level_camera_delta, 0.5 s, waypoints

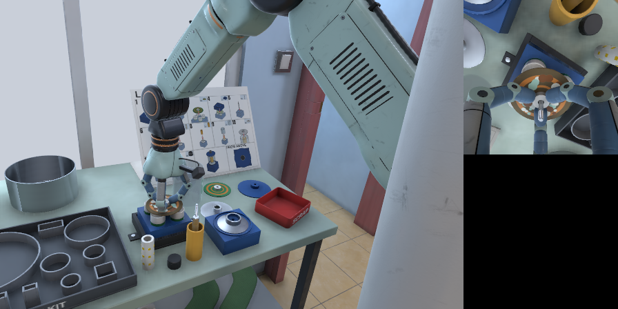R -117 428 624, 1 100 0, -85 0 -52, 17, tips 0 -17 132, 14 8 132, -14 8 132. Camera 503, 4 41 91, 99 -10 0

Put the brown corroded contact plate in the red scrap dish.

R500476500500500501485t500502499i496498497m505498497
